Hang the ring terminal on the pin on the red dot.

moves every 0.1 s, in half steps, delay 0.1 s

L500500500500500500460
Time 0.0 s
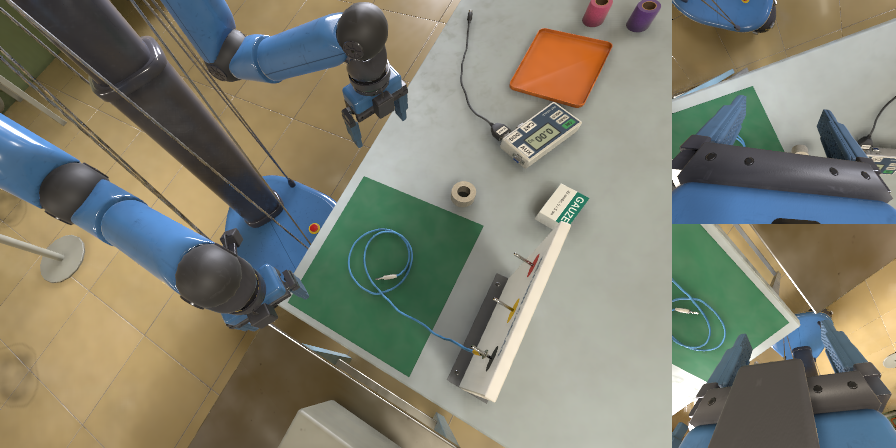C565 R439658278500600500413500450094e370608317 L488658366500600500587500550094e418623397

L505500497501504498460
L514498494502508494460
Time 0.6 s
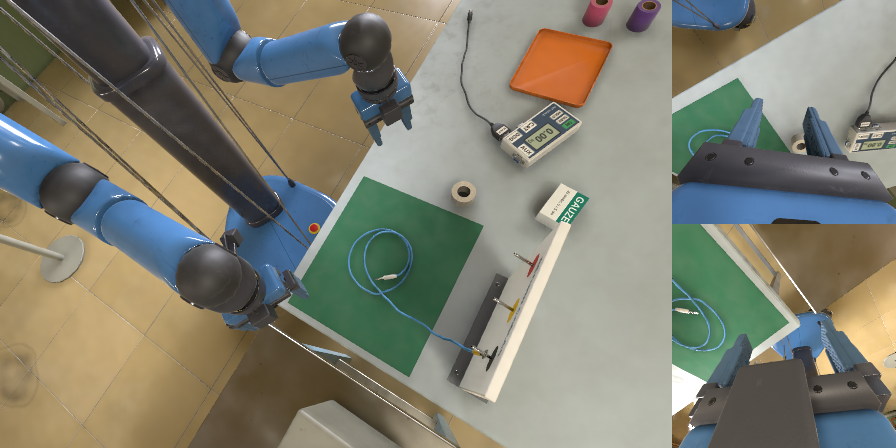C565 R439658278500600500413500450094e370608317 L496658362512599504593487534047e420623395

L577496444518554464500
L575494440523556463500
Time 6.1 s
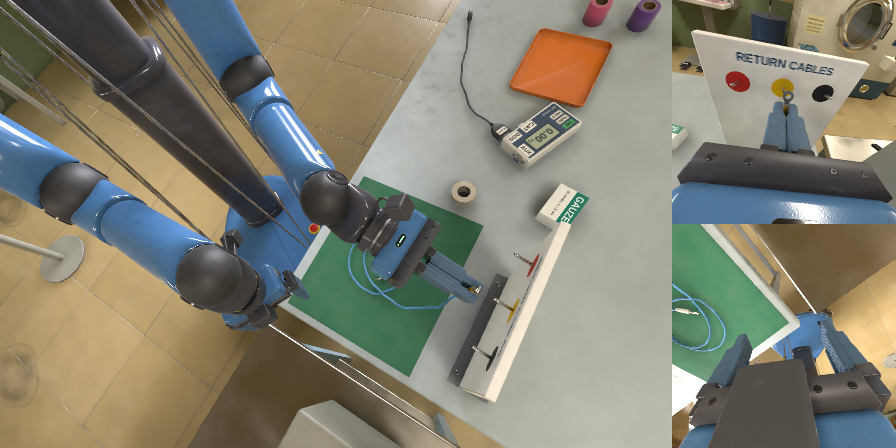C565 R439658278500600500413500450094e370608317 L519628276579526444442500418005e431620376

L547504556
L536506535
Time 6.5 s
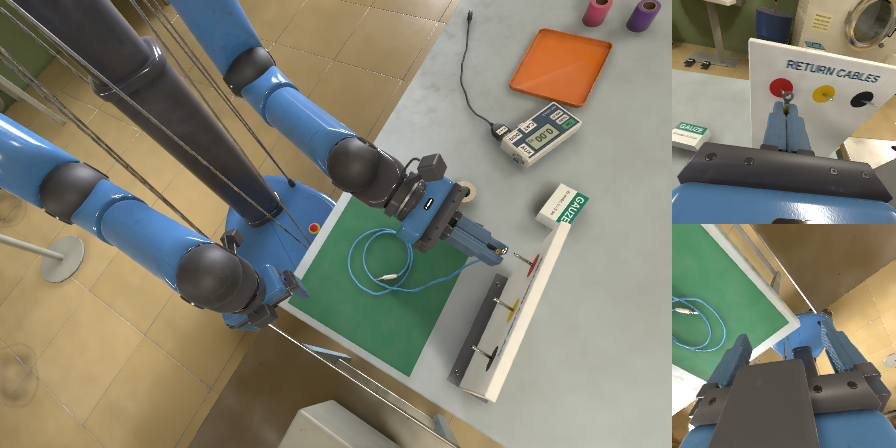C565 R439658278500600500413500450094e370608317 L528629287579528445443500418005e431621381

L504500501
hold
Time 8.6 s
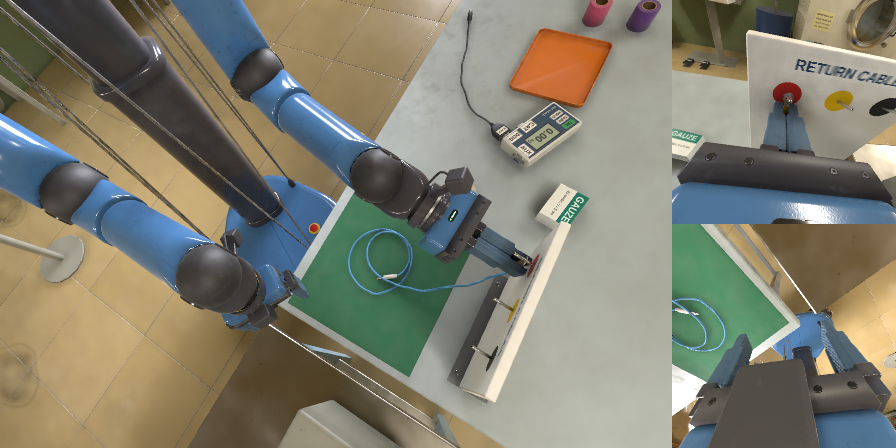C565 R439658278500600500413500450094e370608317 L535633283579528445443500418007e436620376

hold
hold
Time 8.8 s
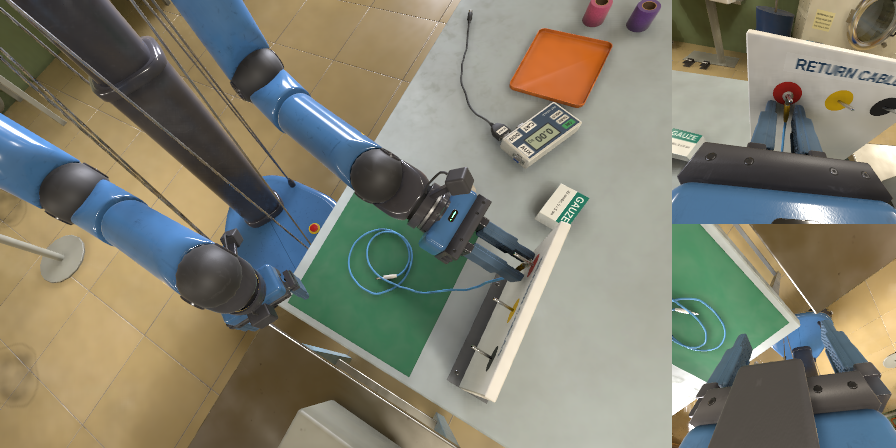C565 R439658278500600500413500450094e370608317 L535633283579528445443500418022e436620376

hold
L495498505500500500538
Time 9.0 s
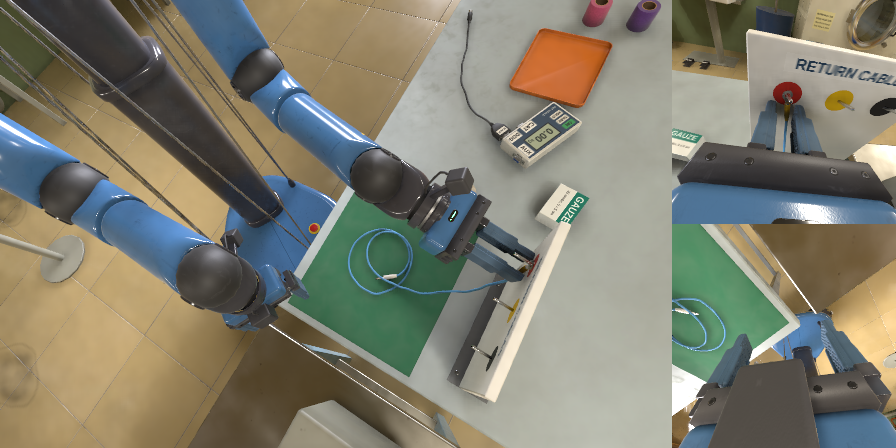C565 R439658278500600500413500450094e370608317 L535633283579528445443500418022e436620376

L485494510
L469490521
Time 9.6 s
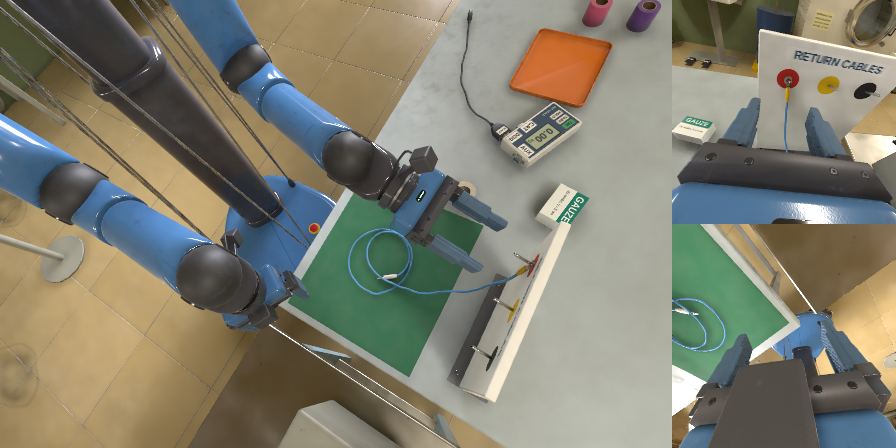C565 R439658278500600500413500450094e370608317 L523630291579528445443500418060e429622384

L465494528
L484498514
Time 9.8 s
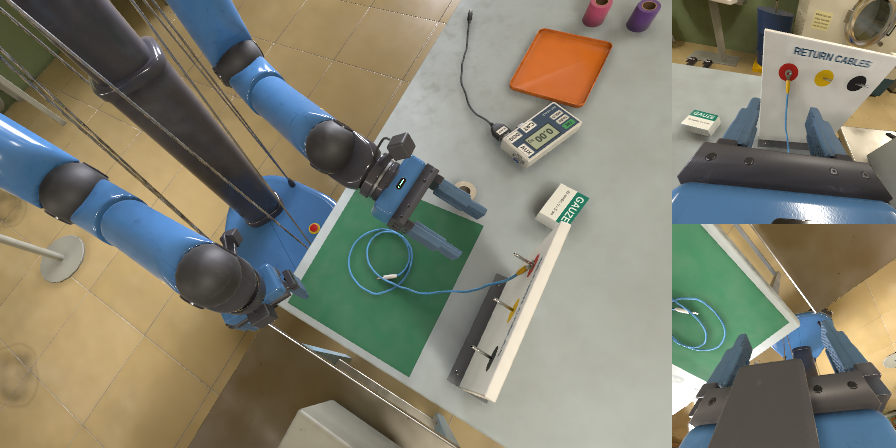C565 R439658278500600500413500450094e370608317 L517629296579528445443500418060e423623391

L495502505
L500500500
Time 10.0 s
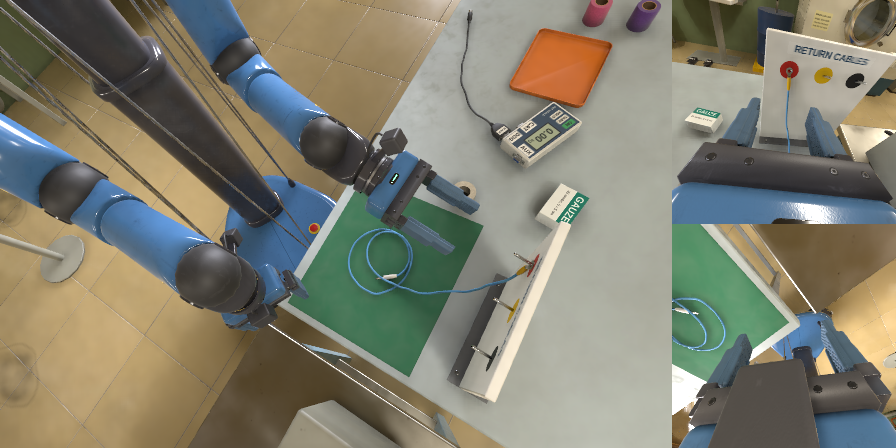C565 R439658278500600500413500450094e370608317 L517629297579528445443500418060e422623392

hold
hold
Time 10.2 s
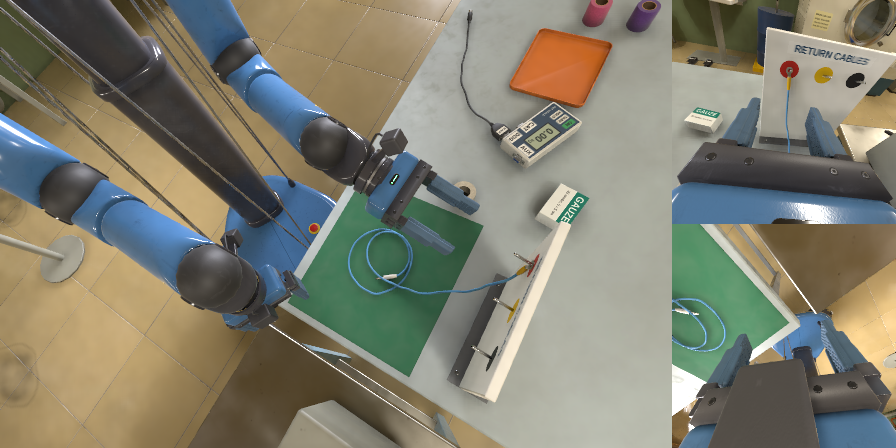C565 R439658278500600500413500450094e370608317 L517629297579528445443500418060e422623392

hold
hold
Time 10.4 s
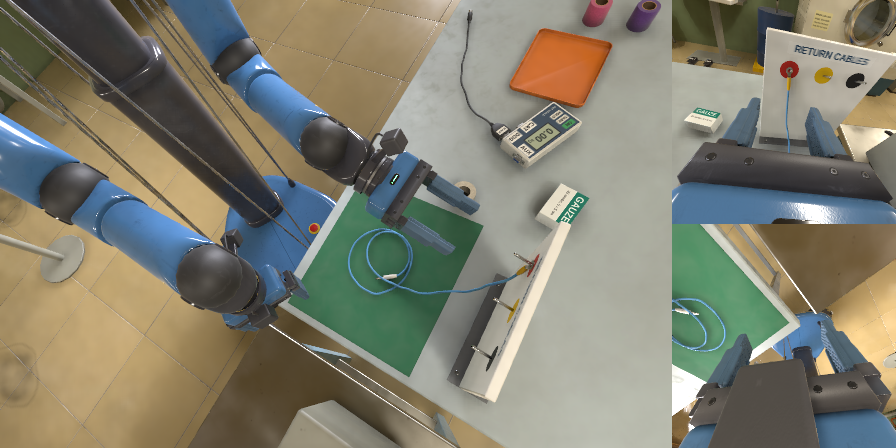C565 R439658278500600500413500450094e370608317 L517629297579528445443500418060e422623392

hold
hold
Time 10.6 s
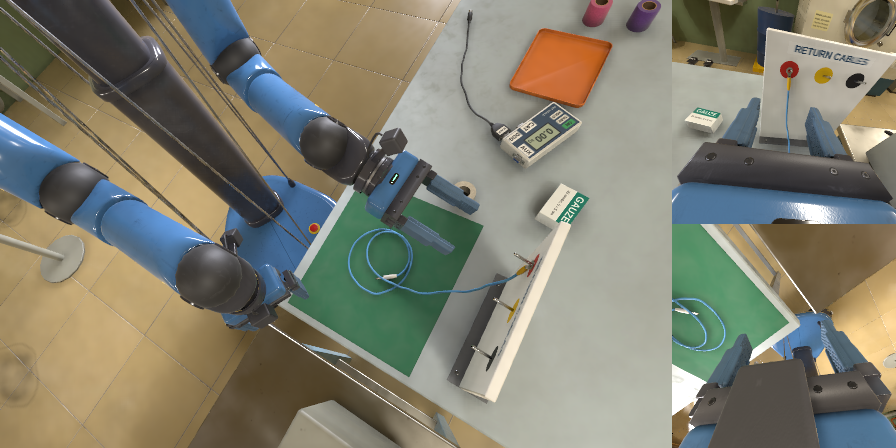C565 R439658278500600500413500450094e370608317 L517629297579528445443500418060e422623392

hold
hold
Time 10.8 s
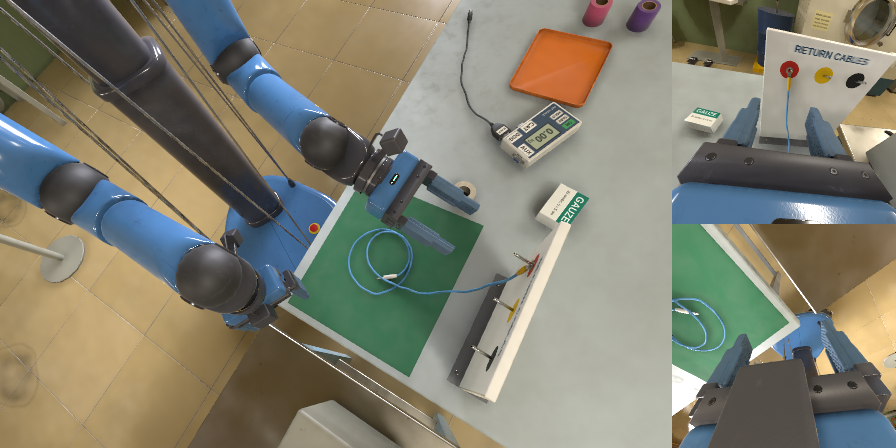C565 R439658278500600500413500450094e370608317 L517629297579528445443500418060e422623392

hold
hold
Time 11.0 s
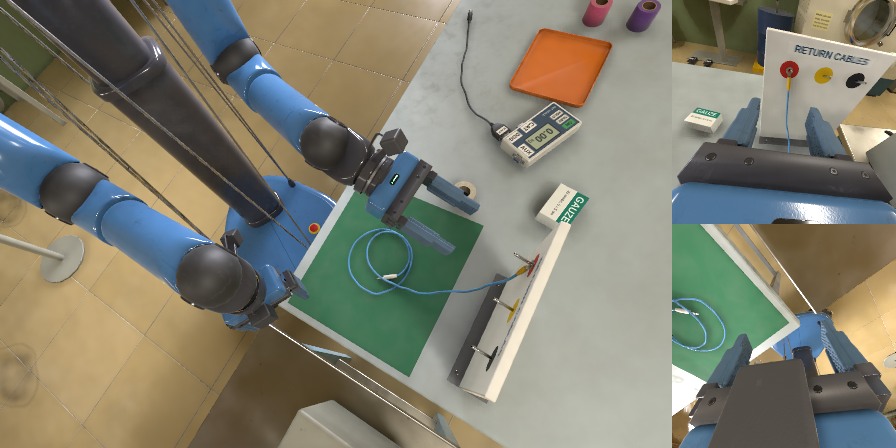C565 R439658278500600500413500450094e370608317 L517629297579528445443500418060e422623392

hold
hold
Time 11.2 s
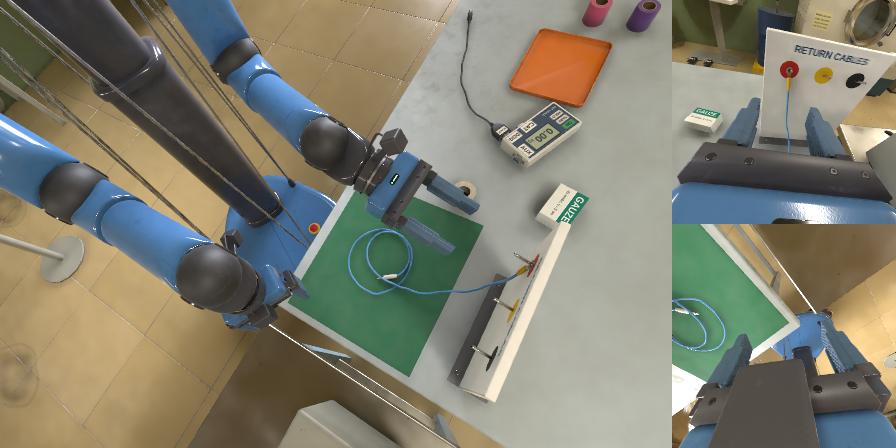C565 R439658278500600500413500450094e370608317 L517629297579528445443500418060e422623392

done
